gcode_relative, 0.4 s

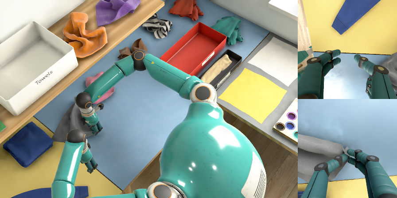R 553 -62 40, -4 2 -100, -95 31 5, 0, tips 0 -7 144, 12 7 146, -12 7 145. L 473 137 115, 1 0 -100, 95 -30 1, 33, tips 0 25 146, 12 -25 147, -12 -24 147. Base. Camera -100 665 1614, 25 -51 -82, -92 -39 -4

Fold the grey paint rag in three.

T1 G91 G1 X-37.3 Y5.3 Z1.5 A-0.3 B-0.2 C-1.0 S0.3
T2 G91 G1 X0.0 Y0.0 Z0.0 A0.0 B0.0 C0.0 S32.8
